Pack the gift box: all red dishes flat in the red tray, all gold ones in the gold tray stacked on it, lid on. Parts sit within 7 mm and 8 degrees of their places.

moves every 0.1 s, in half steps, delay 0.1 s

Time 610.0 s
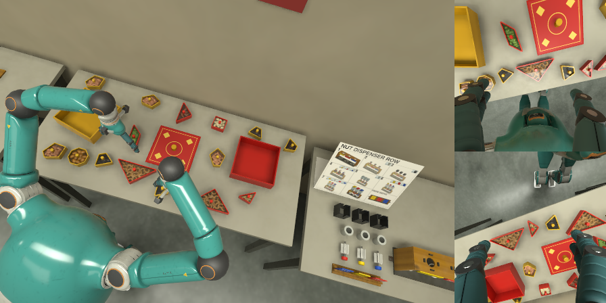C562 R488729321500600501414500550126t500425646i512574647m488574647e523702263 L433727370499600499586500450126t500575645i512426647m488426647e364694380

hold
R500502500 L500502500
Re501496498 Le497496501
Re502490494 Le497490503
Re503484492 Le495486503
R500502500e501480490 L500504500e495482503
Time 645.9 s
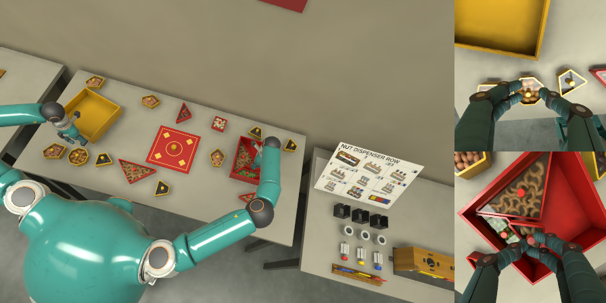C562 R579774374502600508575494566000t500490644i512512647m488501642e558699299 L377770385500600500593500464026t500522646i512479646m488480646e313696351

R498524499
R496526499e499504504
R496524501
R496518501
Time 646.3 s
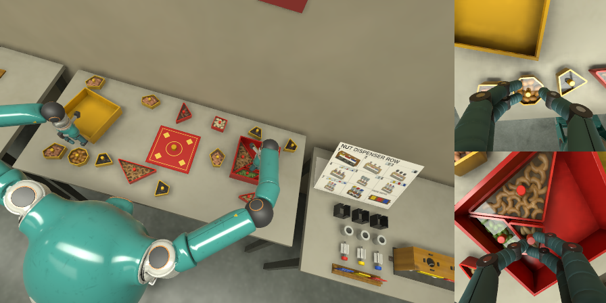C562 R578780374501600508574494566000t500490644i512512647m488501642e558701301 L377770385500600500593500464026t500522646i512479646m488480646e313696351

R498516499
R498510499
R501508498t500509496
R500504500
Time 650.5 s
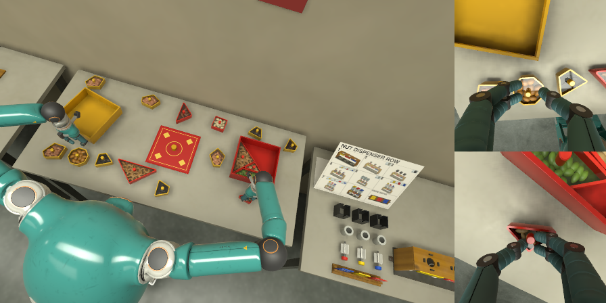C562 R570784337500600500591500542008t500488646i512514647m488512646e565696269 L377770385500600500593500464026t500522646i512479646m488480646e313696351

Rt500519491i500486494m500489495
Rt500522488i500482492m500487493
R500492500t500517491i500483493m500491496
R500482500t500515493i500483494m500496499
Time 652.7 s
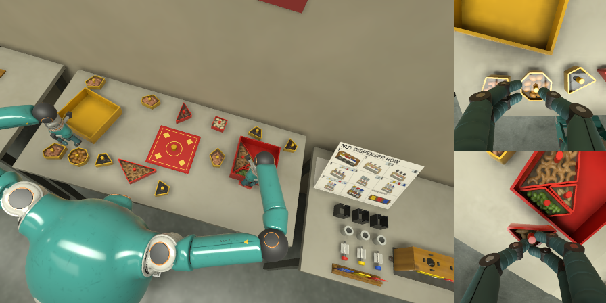C562 R564765357500600500586500551001t500492645i512515647m488504643e566692288 L367770383500600500597500475026t500522646i512479646m488480646e306696340

Rt500506497i500490496m500502501 B521499569
Rt500505498 B520499567
Rt500504498 B518499561
Rm500502500 B514499550
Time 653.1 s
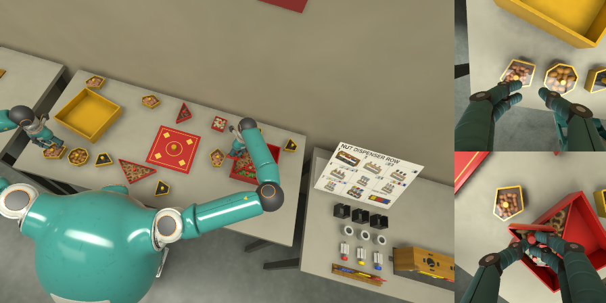C562 R548765391500600500574500568002t500491645i512515647m488505644e563692323 L349770377500600500600500495026t500522646i512479646m488480646e298696323

B510499536
R501498496502500501500t500506497i500489496m500501500 B505499520
Rt500508497i500488496m500498500
Rt500509496i500487495m500497499
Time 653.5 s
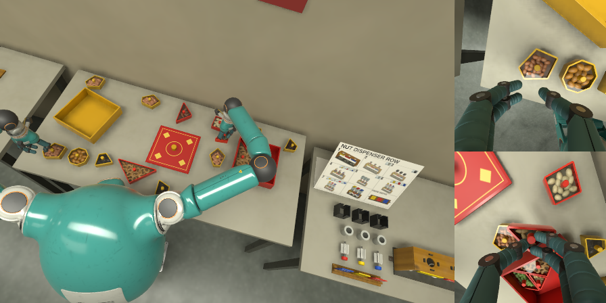C562 R538765405500600500567500574003t500491645i512514647m488507644e561692335 L341770373500600500600500504026t500522646i512479646m488480646e296696316

Rt500510496m500497499
Rt500509496
Rt500508497i500488495
Rt500507497m500501500
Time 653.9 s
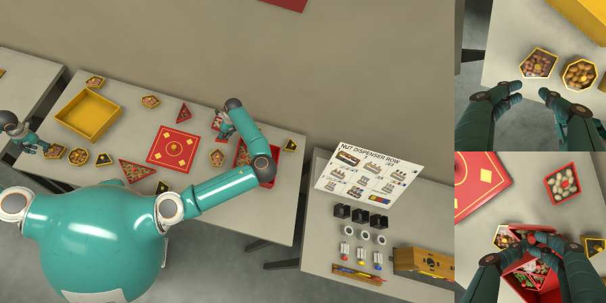C562 R538765405500600500567500574001t500491645i512514647m488504643e561693335 L342770373500600500600500504026t500522646i512479646m488480646e296696316

Rt500506498i500489496m500501501
R500500500m500502501
Rt500506498
Rt500505498i500490497
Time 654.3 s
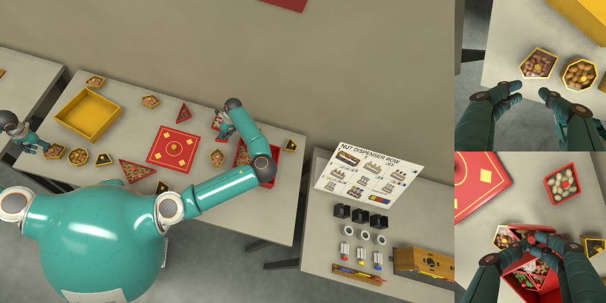C562 R538765405500600500567500574002t500491645i512514647m488505644e561693335 L342770373500600500600500504026t500522646i512479646m488480646e296696316

R500500500500502500500i500491497m500502501
R503500499500504500500t500504498
R511500497500510500500i500492497m500502501
R522500497500522500500t500503499
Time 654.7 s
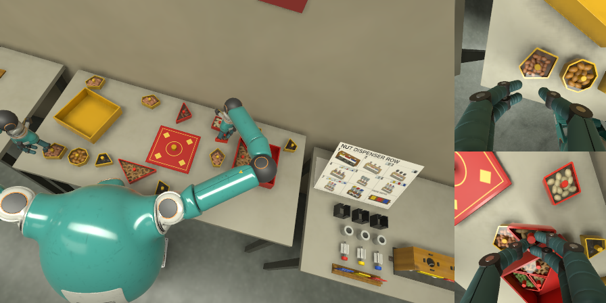C562 R538765405500600500568500573003t500491646i512514647m488507645e561693335 L342770373500600500600500504026t500522646i512479646m488480646e296696316

R534500494500536500500
R543498491500550500500i500491497
R549498491500560500500t500504498i500492497
R556500491501564498500
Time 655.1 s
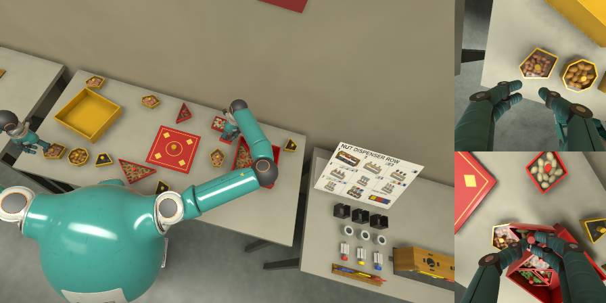C562 R545765403499600500584500554004t500490646i512514647m488507645e562694332 L342770373500600500600500504026t500522646i512479646m488480646e296696316

R558500490501566498500
R558500490500566500500
R556500489500566500500t500505498i500492497
R558500490501566498500t500506498i500491497m500499500
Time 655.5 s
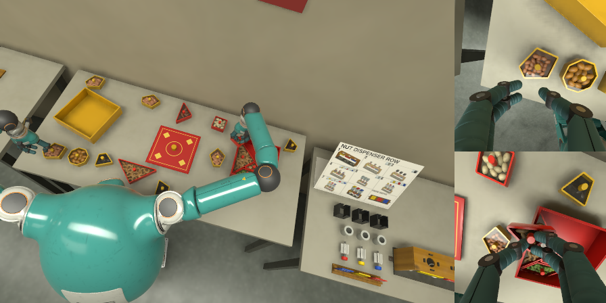C562 R557765401499600500600501507004t500490646i512514647m488507645e564695327 L342770373500600500600500504026t500522646i512479646m488480646e296696316

R558500490501566498500
R558500490501566498500
R558500490500566500500
R556500489500564500500t500504498i500492497m500501500
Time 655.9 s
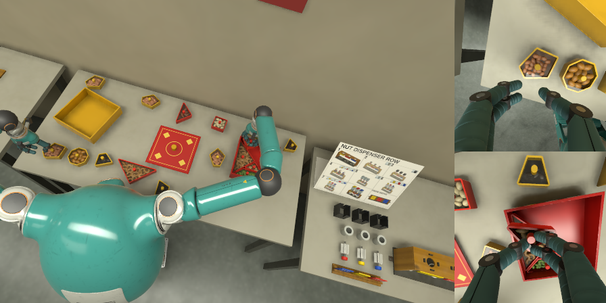C562 R570765399500600501591500459003t500490646i512514647m488507645e565696325 L342770373500600500600500504026t500522646i512479646m488480646e296696316

R556498489501564498500i500493497
R558498490499566497500m500502500
R558500490500566500500m500501500
R558500492500566500500t500506498i500491497m500499500e495496509
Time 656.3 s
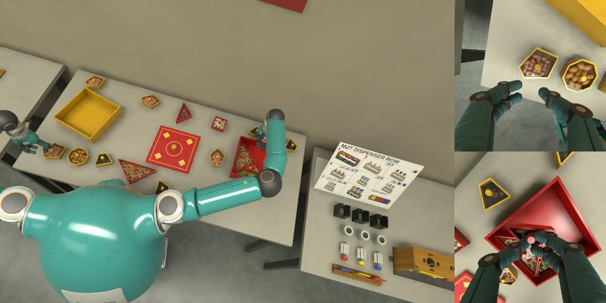C562 R583765396500600500561500420004t500490646i512514647m488508645e566697324 L342770373500600500600500504026t500522646i512479646m488480646e296696316

R556500489501566498500t500508497i500490496m500497499
R553498492501562498500i500489496
R547502490499554497500t500507497
R538504494501542498500t500506498i500491497m500500499
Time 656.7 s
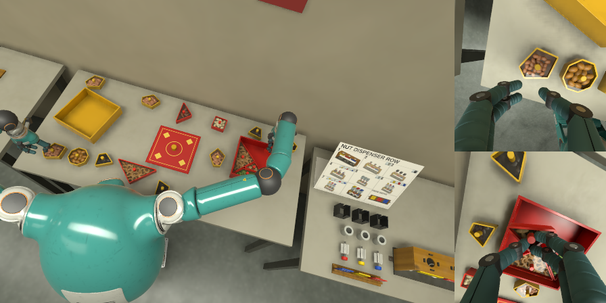C562 R596765394500600500511500401002t500491645i512514647m488506644e565697327 L342770373500600500600500504026t500522646i512479646m488480646e296696316

R527508496500528500500t500505498m500501500
R514512496500516500500
R504510499
Rm500501501
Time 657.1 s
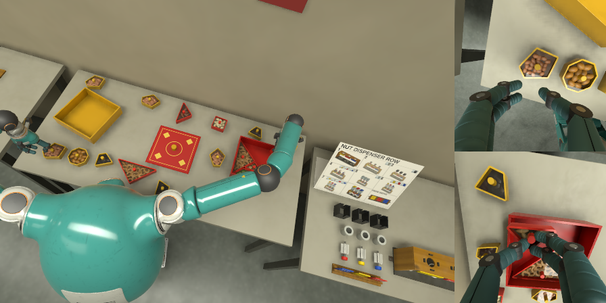C562 R601767393500600500493500400003t500490646i512514647m488506644e565697328 L342770373500600500600500504026t500522646i512479646m488480646e296696316

R500500500500500500500
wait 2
Rt500504498i500492497
hold
Rt500504499m500501500
Ri500491497
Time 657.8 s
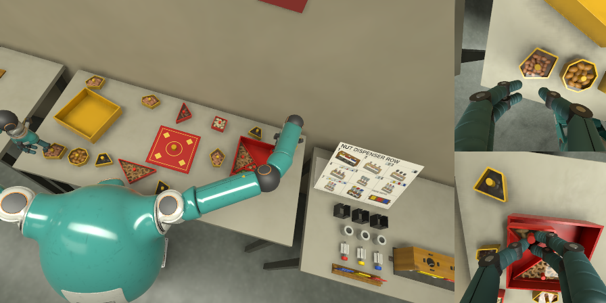C562 R601768393500600500492500400004t500490646i512514647m488507645e565697328 L342770373500600500600500504026t500522646i512479646m488480646e296696316

R498502499t500505498m500499500
R495508496498502499500m500499500
R493516496496504501500t500505498i500492497m500500501
R497522497t500504498i500493497m500501500
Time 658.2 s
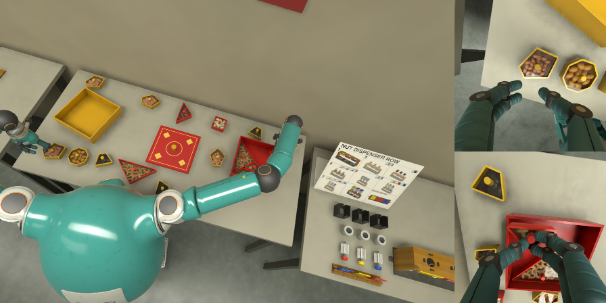C562 R600769392500600499491499400003t500490646i512514647m488507645e565698328 L342770373500600500600500504026t500522646i512479646m488480646e296696316

R500524500
R503524499t500503499i500494498m500501500
R504522499t500504498i500493497
R503524499t500506498i500491497m500499500
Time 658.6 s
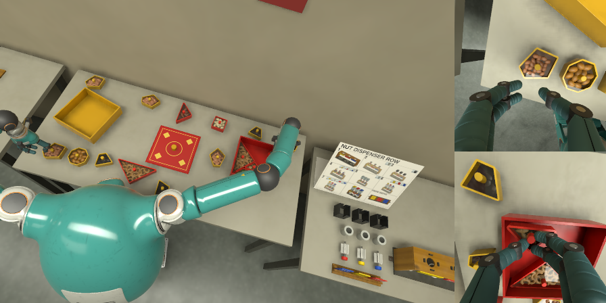C562 R600774392500600498490498400004t500490646i512514647m488508645e565699330 L342770373500600500600500504026t500522646i512479646m488480646e296696316

R501526498
R501526498t500507497
R502524501t500506498i500492497
R504522501
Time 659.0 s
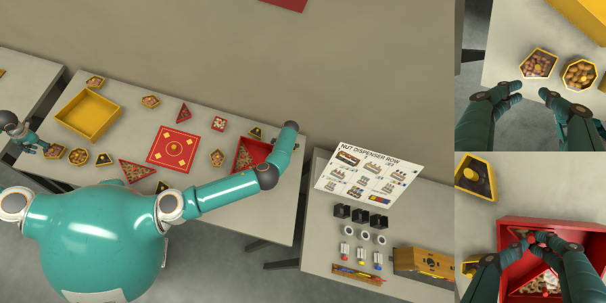C562 R600779392500600498490498400003t500490646i512514647m488507645e565700331 L342770373500600500600500504026t500522646i512479646m488480646e296696316

R503516499t500504498m500501500
R503512499i500493497
R500508500t500503499i500494498
R500506500i500493497
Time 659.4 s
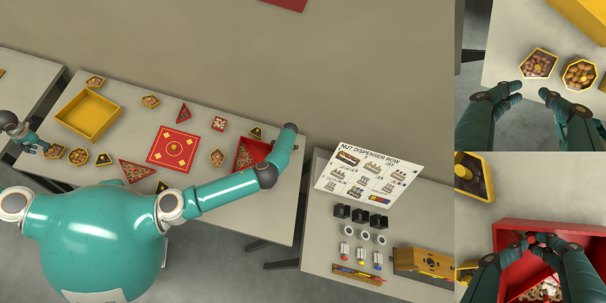C562 R601783392500600498490498400004t500490646i512514647m488508645e564701332 L342770373500600500600500504026t500522646i512479646m488480646e296696316

Rt500506498i500491497m500499500
hold
hold
Rt500504498i500492497
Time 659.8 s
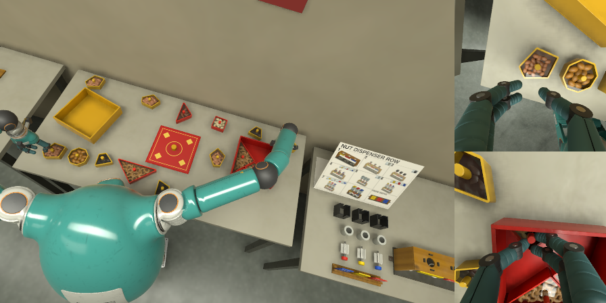C562 R601783392500600498490498400003t500491646i512514647m488507645e564701332 L342770373500600500600500504026t500522646i512479646m488480646e296696316

Rm500501500
Rt500503499i500493497
hold
Rt500504499i500491497
Rt500505498i500490497m500499500
Rt500503499i500495499
R500504500t500499500i500500499m500501500
Rt500498500i500502500m500502500
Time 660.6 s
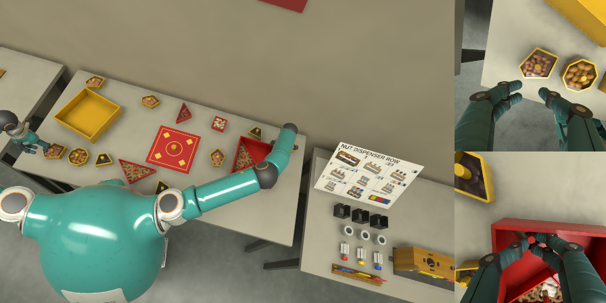C562 R601783392500600498490498400003t500490646i512514647m488507645e564701332 L342770373500600500600500504026t500522646i512479646m488480646e296696316

R500502500t500497500i500503500m500504500
R500496500t500495500i500504500m500505500
R500488500t500489501i500507500m500509501
R496476501500498500500t500489500i500505499m500509501
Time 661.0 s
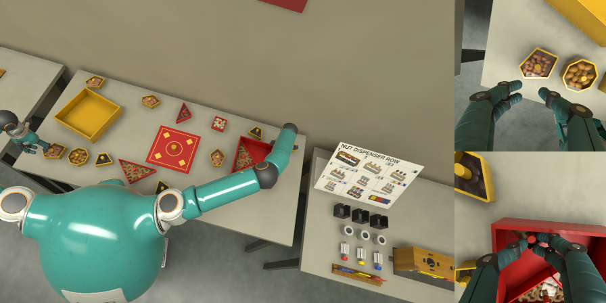C562 R601783392500600498490498400012t500486645i512518647m488512645e564701332 L342770373500600500600500504026t500522646i512479646m488480646e296696316

R489460501500496500500t500493500i500502500m500507501
R472458503500488500500
R446472503500478500500i500499500m500502500
R423488502500468500500
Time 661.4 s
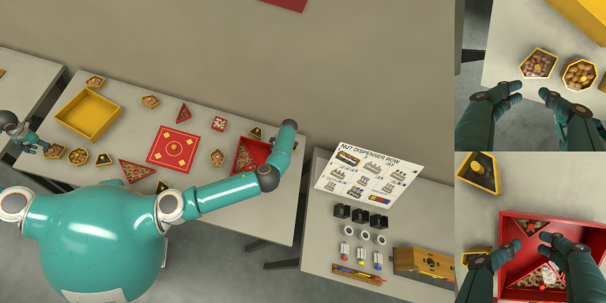C562 R597775392500600499497499400026t500478646i512522647m488520646e565699329 L342770373500600500600500504026t500522646i512479646m488480646e296696316

R406496503500460500500m500501500
R396500501499456502500
R391500500499456502500
R392502496499454502500
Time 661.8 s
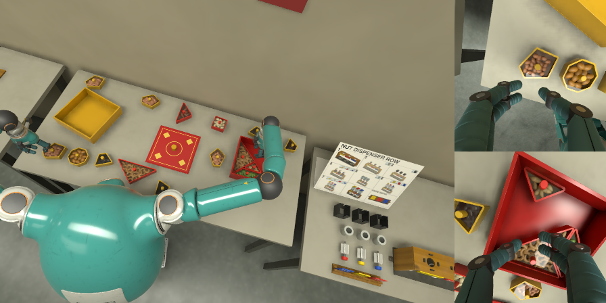C562 R576774393501600499527499404026t500478646i512521647m488520646e566698322 L342770373500600500600500504026t500522646i512479646m488480646e296696316

R392502494499454502500
R392500494497454501500
R393500492497454501500
R394502490499454504500e490488518
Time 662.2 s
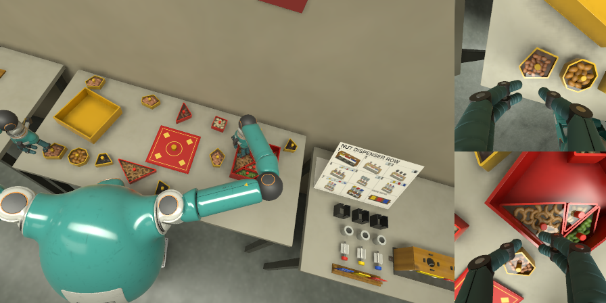C562 R550774392502600498561498421026t500478646i512521647m488521646e566697322 L342770373500600500600500504026t500522646i512479646m488480646e296696316

R394502488499454504500
R391498487499452502500
R392500483499454502500
R394500484499456502500
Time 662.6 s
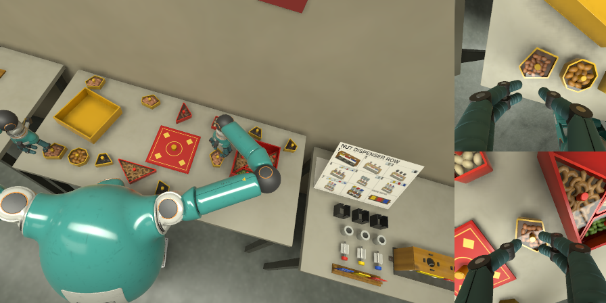C562 R530774389502600498582498443026t500478646i512521647m488521646e564695327 L342770373500600500600500504026t500522646i512479646m488480646e296696316

R396500482499456502500
R397500481499454502500
R396500478499454502500e466480558
R396500476499454502500e458476562
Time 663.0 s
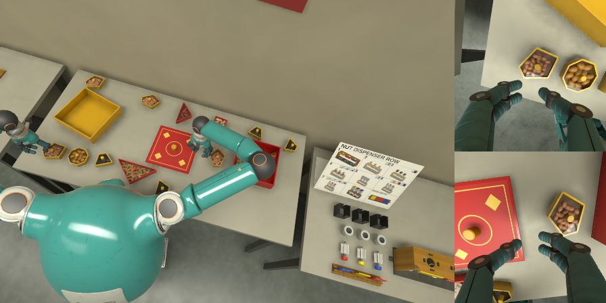C562 R504775385502600499598498478026t500478646i512521647m488521646e558691341 L342770373500600500600500504026t500522646i512479646m488480646e296696316

R399500475499454502500
R398502472499454502500
R398500470499456502500
R398500470499456502500e429482567
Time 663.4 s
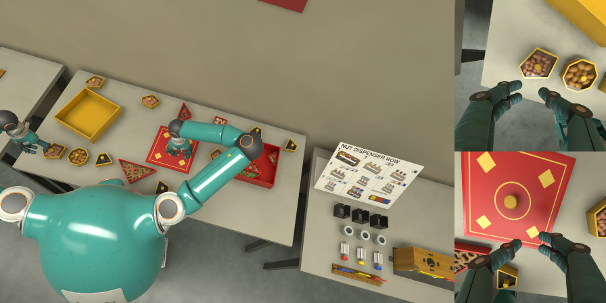C562 R482775379502600500599498512026t500478646i512521647m488521646e546687356 L342770373500600500600500504026t500522646i512479646m488480646e296696316

R397500468499454504500e420480564
R397500466499454502500
R398500464499454502500
R401502463499454502500
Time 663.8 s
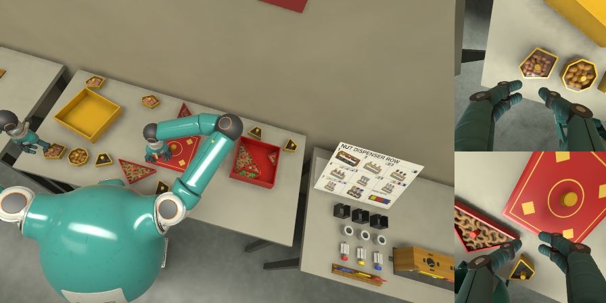C562 R463775373502600500591499541026t500478646i512521647m488521646e532684366 L342770373500600500600500504026t500522646i512479646m488480646e296696316

R403502462499456502500
R413508465499460502500e406498534
R430520470499468502500
R452524480501478503500
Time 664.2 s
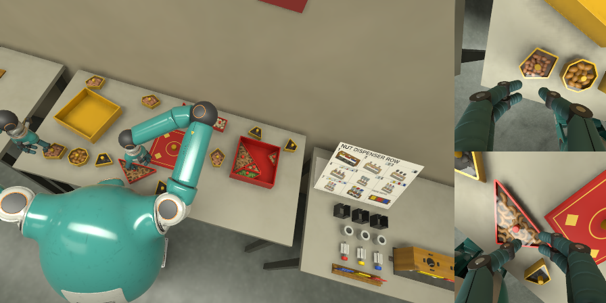C562 R441777364501600500572499569026t500478646i512521647m488521646e506684378 L342770373500600500600500504026t500522646i512479646m488480646e296695316

R476522490499488502500
R491512497
hold
R500502500
